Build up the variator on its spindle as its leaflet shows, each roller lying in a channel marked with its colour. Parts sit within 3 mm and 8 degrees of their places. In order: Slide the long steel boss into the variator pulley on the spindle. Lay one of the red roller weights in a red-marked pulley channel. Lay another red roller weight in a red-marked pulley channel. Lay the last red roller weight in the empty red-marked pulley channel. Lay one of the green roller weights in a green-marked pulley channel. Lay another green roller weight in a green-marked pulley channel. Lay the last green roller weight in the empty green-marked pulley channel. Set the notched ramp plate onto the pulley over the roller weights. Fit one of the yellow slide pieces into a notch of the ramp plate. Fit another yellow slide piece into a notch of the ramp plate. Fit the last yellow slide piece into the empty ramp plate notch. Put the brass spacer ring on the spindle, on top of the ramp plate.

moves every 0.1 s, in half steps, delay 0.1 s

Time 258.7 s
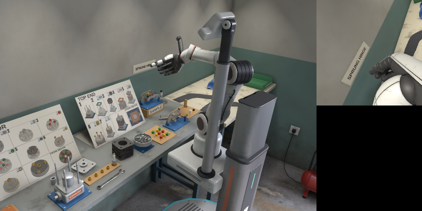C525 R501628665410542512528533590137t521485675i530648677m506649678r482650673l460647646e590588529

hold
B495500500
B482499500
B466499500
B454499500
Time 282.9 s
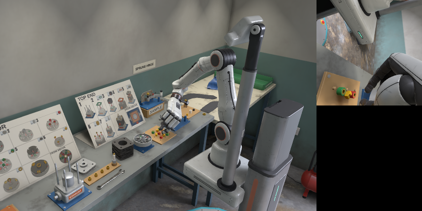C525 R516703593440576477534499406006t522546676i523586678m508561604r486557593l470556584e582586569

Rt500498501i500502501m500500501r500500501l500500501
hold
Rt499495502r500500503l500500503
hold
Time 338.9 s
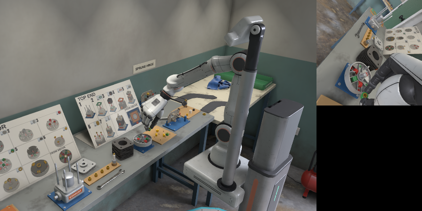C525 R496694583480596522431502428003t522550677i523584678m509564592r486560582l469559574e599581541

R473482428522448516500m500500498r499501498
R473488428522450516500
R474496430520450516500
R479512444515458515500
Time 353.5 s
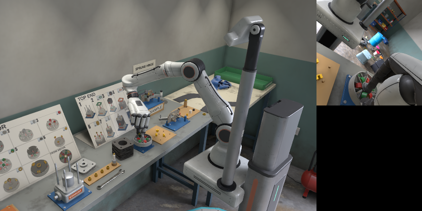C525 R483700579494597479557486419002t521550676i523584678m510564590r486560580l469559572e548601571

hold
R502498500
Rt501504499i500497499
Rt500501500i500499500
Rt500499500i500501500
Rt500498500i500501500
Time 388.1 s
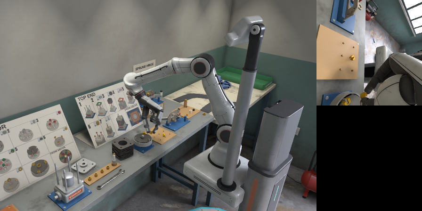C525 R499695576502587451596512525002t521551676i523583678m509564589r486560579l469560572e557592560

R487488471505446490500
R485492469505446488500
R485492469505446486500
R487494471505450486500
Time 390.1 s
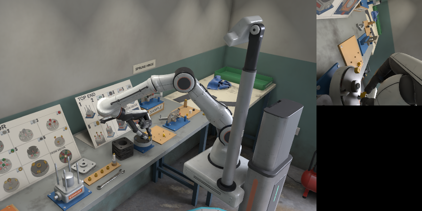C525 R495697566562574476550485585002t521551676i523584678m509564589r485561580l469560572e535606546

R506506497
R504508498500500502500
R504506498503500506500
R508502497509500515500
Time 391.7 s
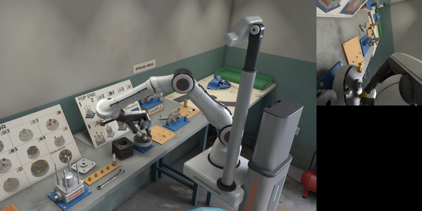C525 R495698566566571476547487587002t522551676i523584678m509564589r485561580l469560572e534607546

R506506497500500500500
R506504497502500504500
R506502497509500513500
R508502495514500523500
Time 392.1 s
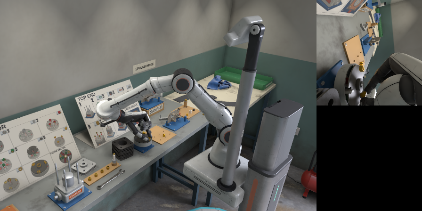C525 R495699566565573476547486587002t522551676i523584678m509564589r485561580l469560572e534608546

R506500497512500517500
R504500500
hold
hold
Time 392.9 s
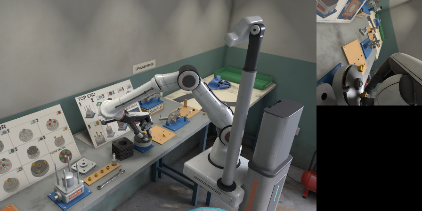C525 R495699565559579485543485589002t522551676i523584678m509564589r485561580l469560572e539602543

R496496502493506489500
R498498504491508489500
R500500502493506493500
R500500502496502496500
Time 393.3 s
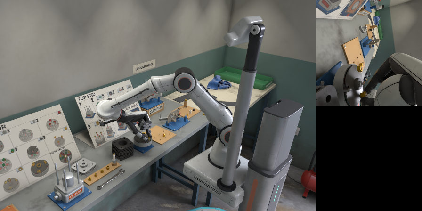C525 R495698565564573479545486588002t522551676i523584678m509564589r485561580l469560572e535606545

R502500500
hold
R502498500500500500500
R502498500
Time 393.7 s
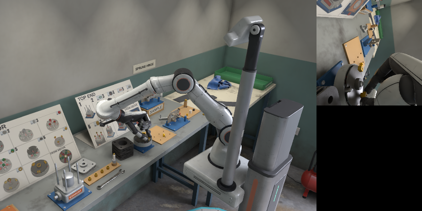C525 R495698565565572478545486588002t522551676i523584678m509564589r485561580l469560572e534607545

hold
hold
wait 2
R504498502
hold
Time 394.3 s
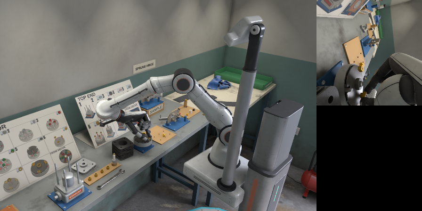C525 R494698565565572478545486588002t522551676i523584678m509564589r485561580l469560572e534607545

hold
hold
R504498500500502498500
R504500500500504498500
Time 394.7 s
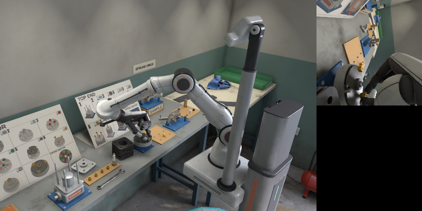C525 R495698565565572477545486588002t522551676i523584678m509564589r485561580l469560572e534607545

R504502500502504500500
R504502498502502504500
R508502495509500513500
R508500495514500521500
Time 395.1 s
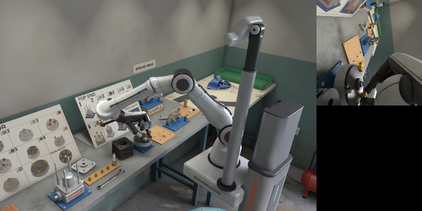C525 R495699565565573477547485587002t522551676i523584678m509564589r485561580l469560572e534607546

R506498497511500515500
hold
R502500500
hold
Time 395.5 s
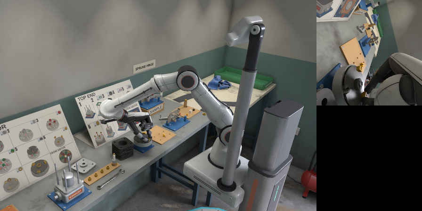C525 R495700565557580482549484586002t522551676i523584678m509564589r485561580l469560572e538603544

hold
hold
Rt501504499i500495499
Rt500499500i500499500
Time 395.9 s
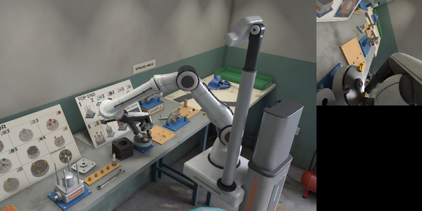C525 R495700565557580482549484586002t522551676i523584678m509564589r485561580l469560572e538603544

Ri500501500
Rt500498500i500501500
Rt500498500i500502500
Rt501497500i500503499
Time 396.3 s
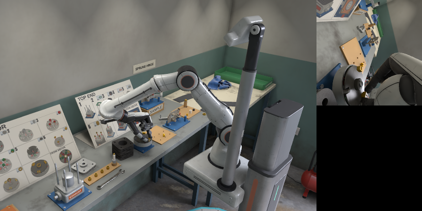C525 R495700565557580482549484586004t521550676i523586678m509564589r485561580l469560572e538603544

Rt501496500
Ri500501500
Rt501496500i500499500
Rt501497501r501500500l499500500
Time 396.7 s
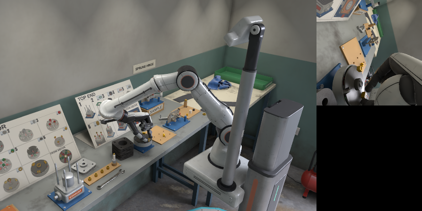C525 R495700565557580482549484586008t521548676i523589678m509564589r485561580l469560572e538603544

R504490504498504502500
R509472507496510504500
R516468517493522509500m500500501r500500501l500500501
R523482528489538513500i499500500m500500503r500498506l501498505
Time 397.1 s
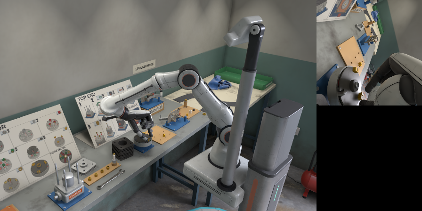C525 R496696566554581478554487583010t522545677i523588678m509564589r486561580l467560572e540602545

R525496536485550515500t499500500m500498510r499498505l502497508
R527500536483552514500m500499507r499498509l501499504
R529500536485554513500m499499510l502498504
R529502534487554511500m499500508r500499507l502498504
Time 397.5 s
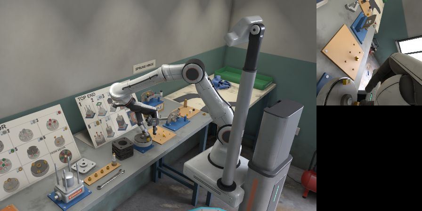C525 R500696571532582453581502558009t521545677i522588678m509562597r486558588l469557579e547598554

R529502532487554511500r500500503l501498504
R529504532487554509500m500500503r500500502
R531502531487554507500l500500502
R531502527487552507500
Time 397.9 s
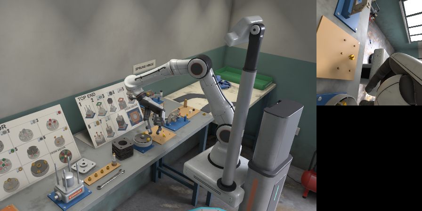C525 R504696577502578438597513520009t521545677i522588678m509562605r486558593l470555583e555594563

R531504527486554505500
R530504525486554505500
R530504525486554503500
R530502523486554503500
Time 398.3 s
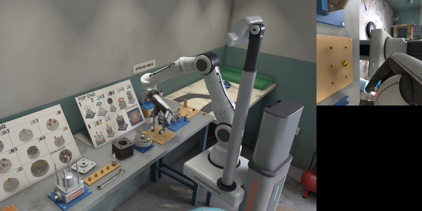C525 R508697583471571436596517477009t521545677i522588678m509562605r486558593l470555584e564592570

R528504522486552503500
R528504522486554501500
R526504520486554499500
R526504520484554501500
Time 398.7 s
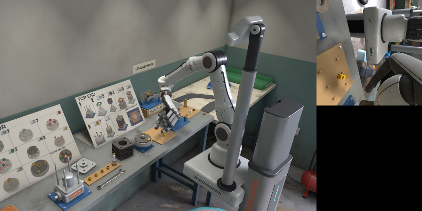C525 R513698588446564446577514438009t521545677i522588678m509562605r486558593l470555584e573590573

R528504520484554501500
R528504518484552499500
R524502518484552499500
R522504516484552499500
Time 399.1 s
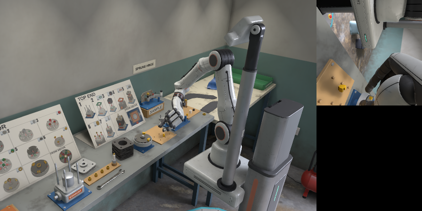C525 R517698593427559466546505411009t521545677i522588678m509562605r486558593l470555584e581588573

R519510514486544499500
R515520511490532499500
R509518505494520501500
R504508502498508500500m499500500
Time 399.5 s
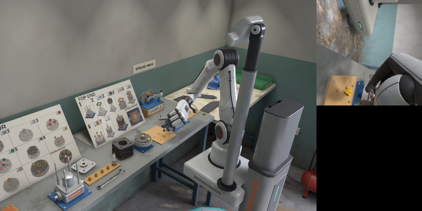C525 R520702598419556484516495401009t521545677i522588678m509562605r486558593l470555584e587587574

hold
hold
hold
Ri500501501
hold
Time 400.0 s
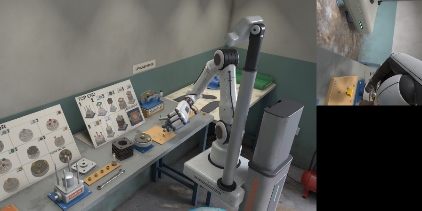C525 R520702598419557485515495401009t521545677i522589678m508562605r486558593l470555584e587587574

R500500498i501500500
R498500498m499500501
hold
Rm499500500
hold
R502502500t500501500i500499500
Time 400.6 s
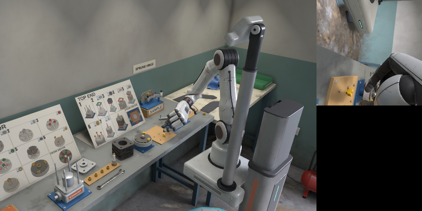C525 R520702598419557484516495401009t521545677i524588678m507562606r486558593l470555584e587587574

R502518500t501504499i501497499m500500499l501501500
R502534500t500501500i500499500m499500500
R500536500i501500500m498500500
R500532498
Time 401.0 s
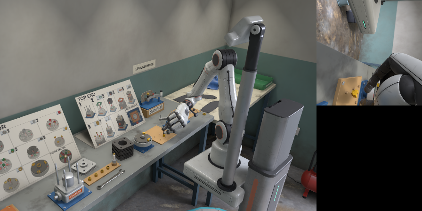C525 R520707598419556484516495401006t521547676i524586678m507562605r486558593l470556584e586588577

R502524498500500498500
R502518500
R502508500m499500500
hold
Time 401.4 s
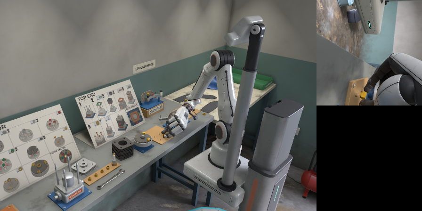C525 R520712598419557484516494401007t521546677i525586678m505562605r486558593l470556584e584590581

Ri501501501m499500500
R500498500m498500500
R500492500i501501500
R500460500
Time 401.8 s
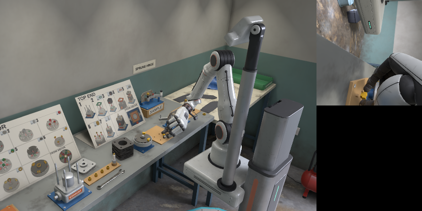C525 R520712597419557484516495401007t521546677i527586679m504562606r486558593l470556584e584590581

R500430500
R500446498i501502500m498499500
R500482498500500502500
hold
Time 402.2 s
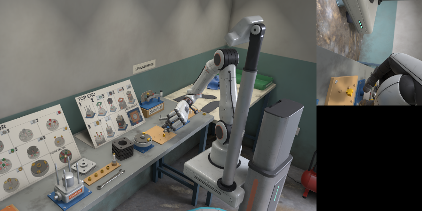C525 R520702598419557485515495401006t521546677i529585677m503562606r486558593l470556584e587587573

Ri501502501m498500499
Ri500502501m497499499
Ri498502501m496499497
Rr500499500
Ri496502500m497499497
Rm498499497
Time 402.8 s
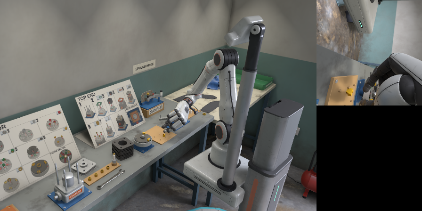C525 R520702598419557485515495401005t521546677i528584678m501561605r485557593l470556584e587587574

hold
Ri496503501m499499497
hold
Rm500499497
Ri497503500m500499497
hold
Ri497503500m501500497
Rm501500497
Rm501500497
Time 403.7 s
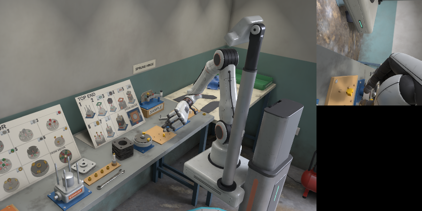C525 R520702598419557485515495401005t521546677i525583678m503559600r486557593l470556584e587587574

Rm501500497
Rm501500497
hold
Rm501499498
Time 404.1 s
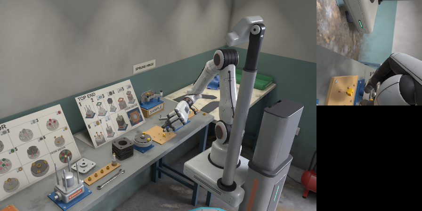C525 R520702598419557485515495401006t521546677i524585678m505560596r486557593l470556584e587587574

Rm501499498
Rm501499498
Rm501499498
Rm501499498
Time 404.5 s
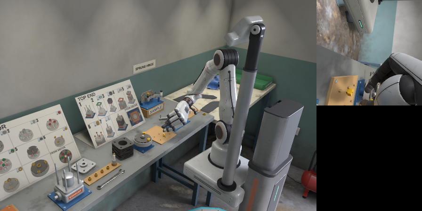C525 R520702598419557485515495401005t521546677i523586678m507559593r486557593l470556584e587587574

hold
Rm500499498
R500502500i499500500m501506511
R502516500m501504514
R502532500i499500500m500505509
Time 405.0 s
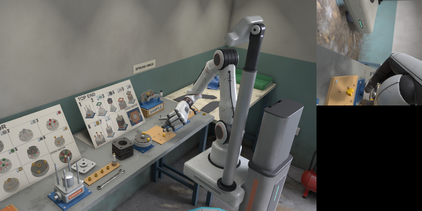C525 R519702598419557485515495401006t521546677i523587678m508559594r486557593l470556584e587587574

R502536500m500500503
R502532500m500500502
R504524500
R502518500
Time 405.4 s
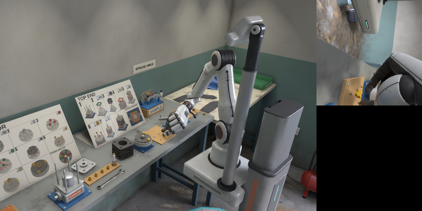C525 R520709598419556484515495401007t521546677i522587678m509562605r486557593l470556584e585589580

hold
R500502498
hold
hold
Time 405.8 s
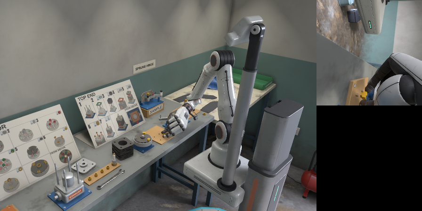C525 R520712598419556484515495401007t521546677i522587678m509562606r486557593l470556584e584590581

R502498500t500503500i500497500
Rt500506500i500494500
Ri501494500
Rt500501499i500498499
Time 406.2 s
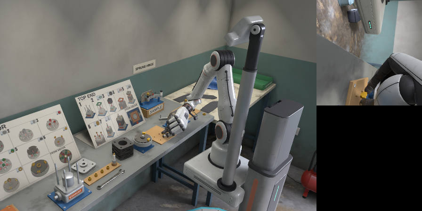C525 R520712598419557485515495401003t521549677i522584679m509562606r486557593l470556584e585590581

Rt501505498i501495498m500500498r500501499l500500499
Rt501509497i501492497m500499495r500500496l500500496
R500496498t501511497i501491497r500500496l501500496
R495474494500498500500m500500495r500500496l501501496
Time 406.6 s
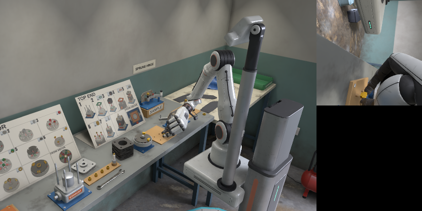C525 R520712598419557485515495401001t521550676i522582678m509562602r486557591l470556582e585590581

R485450487502496500500m500500495r500501496l501501496
R461440469504490502500r500501496
R437440449506482503500m500500496r500501496l500501497
R420444439504478504500m500500496r500501496l500501497
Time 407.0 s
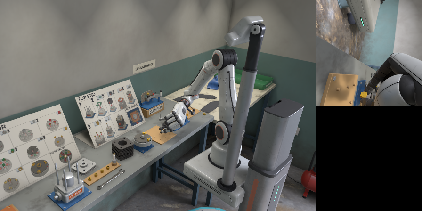C525 R514702593420557482520497402001t521550676i522582678m509562597r486557586l470557577e585587573

R416450435502478504500
R418462437498478502500m500500496r500501497l500501497
R422470441496480502500
R427480446494482503500m500501496r499502498l500501498
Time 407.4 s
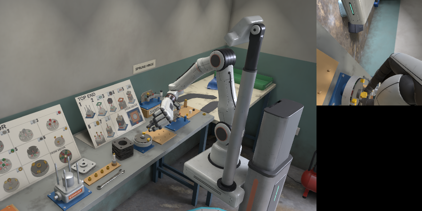C525 R496693579424558470536499407001t521550676i522582678m509562592r486558581l469559573e581585566

R435490452494486501500
R448502460494488501500
R459510468494492501500m500501499r500502499
R478520482496496500500
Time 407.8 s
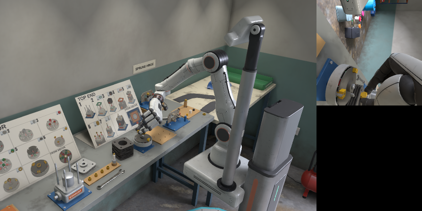C525 R483691569428557461545496411002t521550676i522582678m509563589r485560580l469559572e573588567

R493524493
R502516500
hold
hold
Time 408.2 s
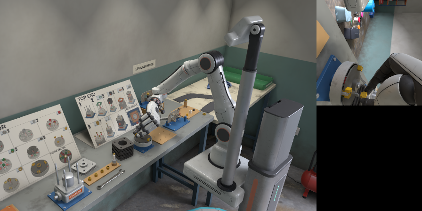C525 R481695567428557459546495411002t521550676i522582678m509564589r486561579l469559572e568590569

hold
hold
hold
R504498502
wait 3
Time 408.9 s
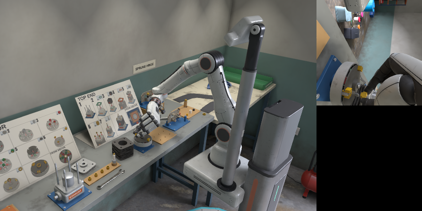C525 R481695567428557459546495411002t521550676i522582678m509564589r486561579l469559572e569590569

R504506500495500512500
R506512499490498521500
R506514501492498519500
R504510502495500512500
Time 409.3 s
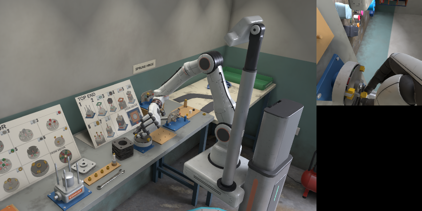C525 R481696567424549457547495412002t521550676i522582678m509564589r486561579l469559572e567591571

R502508500497502506500
R502506498
R500504498500502500500
R498504498500504500500
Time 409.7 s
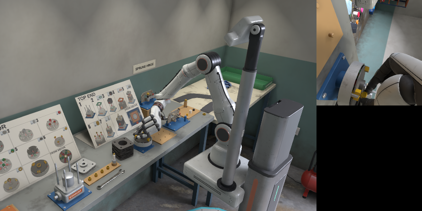C525 R481698567421543456547496412002t521550676i522582678m509564589r486561579l469559572e566592574

R500504498502504498500
R500504498504502496500
R498502498507500485500
R498500498510500477500
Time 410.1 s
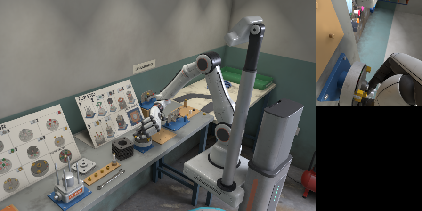C525 R481700567421545459544496411002t521550676i522582678m509564589r486561579l469559572e566592573

R498496500509500483500t502510497
hold
R502498500
hold
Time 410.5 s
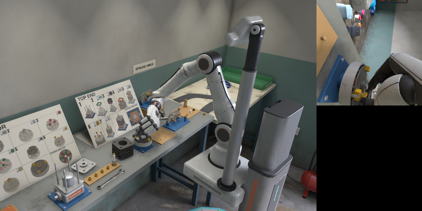C525 R480700567427556461544495410002t522550676i522582678m509564589r486561579l469559572e567591571

hold
hold
R506498499496502504500
R510498499495502509500
